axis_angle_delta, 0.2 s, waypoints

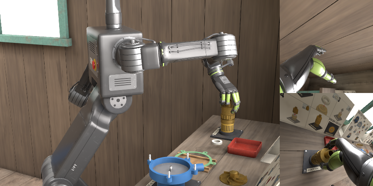R 479 -98 122, 1 1 -100, 26 -97 0, 52, tips 15 13 125, 24 79 126, 6 80 126, -10 40 66, -21 39 60. L 298 482 265, 81 -58 11, -59 -77 25, 96, tips 15 12 123, 21 -106 124, 4 -106 125, -13 -107 122, -28 -104 102. Base. Camera -317 -1534 641, 26 93 -27, 96 -28 -2

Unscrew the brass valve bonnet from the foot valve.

right position: 0.0 0.0 0.0; rotation: -0.01 0.01 1.00 14.8; gripper: 3.4; thumb: 0.3 3.6 -0.9; index: -0.1 -1.9 -0.4; middle: 0.0 -1.7 -0.6; ring: 0.0 0.0 -0.2; little: 0.1 0.0 -0.3
left position: 0.0 0.0 0.0; rotation: 0.94 -0.34 -0.02 0.1
base: 0.0 0.0 0.0
